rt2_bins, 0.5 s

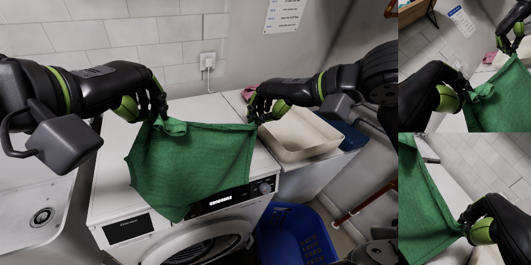R 364 -257 1064, 25 12 -96, 88 39 28, 0, tips 13 49 121, 23 55 125, 3 58 125, -13 50 122, -28 52 109. L 358 -29 1136, 32 -33 -89, -61 64 -46, 0, tips 14 -50 120, 24 -56 125, 4 -57 126, -13 -50 122, -28 -52 109. Base. Head -18 42. Camera 100 -27 1316, 71 -23 -67, -31 -95 0

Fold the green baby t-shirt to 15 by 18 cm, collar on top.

0 182 135 104 125 136 117 255 128 128 128 128 128 128 128 128 128 128 128 128 128 128 128 190 136 101 137 138 135 255 128 128 128 128 128 128 128 128 128 128 128 128 128 128 128 128 128 128 128 128
